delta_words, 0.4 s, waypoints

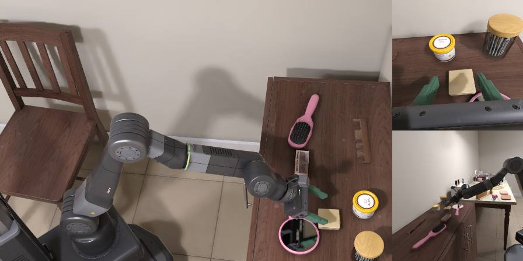R 210 1337 701, 78 62 -10, -13 1 -99, 72. Camera 2199, -9 80 60, 99 11 0

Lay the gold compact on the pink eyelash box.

R right 1 down 5 near 8 tipaway 0
